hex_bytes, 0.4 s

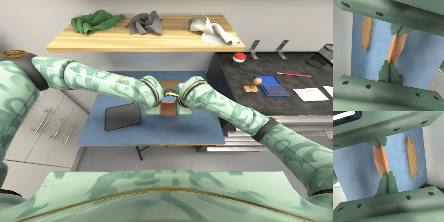R 48 410 299, -16 86 48, 0 -49 87, 4. L -39 410 299, 7 87 48, 0 48 -87, 4. Base. Head 0 58. Camera 1381, 0 85 53, 100 0 0

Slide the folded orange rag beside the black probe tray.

80B8087FE7DF7FF7E5FFF7F87F880281980580BFFF800800800800800
